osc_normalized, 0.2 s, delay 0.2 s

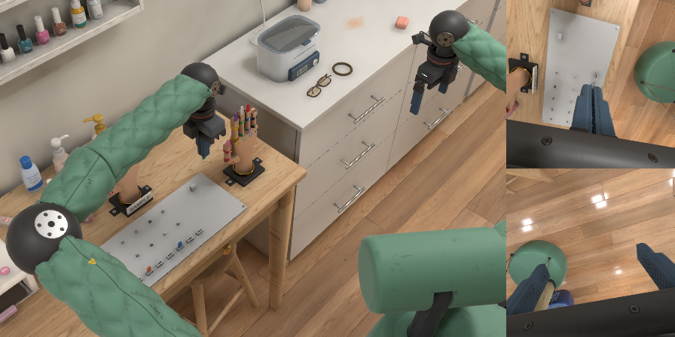R 464 -630 267, 0 0 -100, 0 -100 0, 110. L 731 -106 240, 0 0 -100, -100 -6 0, 1. Base. Camera -106 528 1313, 49 -47 -74, -68 -73 1

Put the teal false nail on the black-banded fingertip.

[0.000, 0.000, 0.000, 0.000, 0.000, 0.000, -1.00, 0.059, -0.255, 0.128, 0.000, 0.000, 0.000, 1.00, 0.000, 0.000, 0.000]
